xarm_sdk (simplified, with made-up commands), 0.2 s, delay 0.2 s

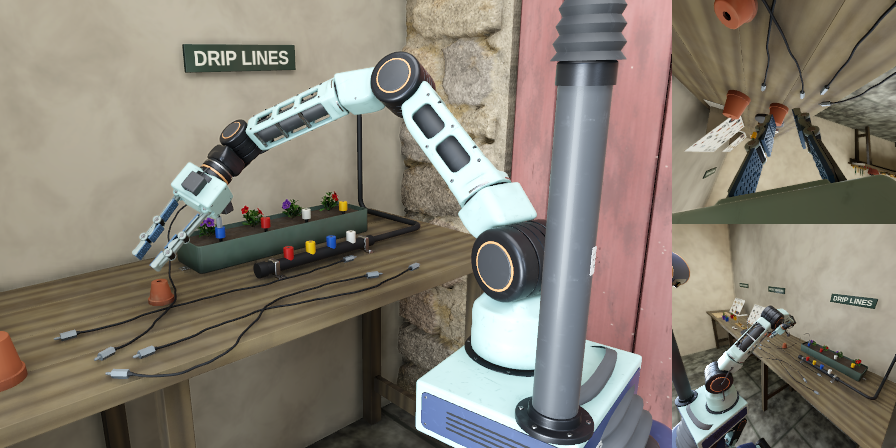R 634 240 148, 9 74 -67, -88 -26 -41, 32. Base. Camera -280 740 471, 65 -71 -27, -75 -67 -2
arm.set_servo_cartesian([634.0, 240.5, 147.9, -148.5, 38.7, -52.5])
arm.set_gripper_position(200)
base.move(0.0, 0.0, 0.0)

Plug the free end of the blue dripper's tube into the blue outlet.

arm.set_servo_cartesian([616.2, 294.1, 84.2, -174.3, 48.8, -72.8])
base.move(0.0, 0.1, 0.0)
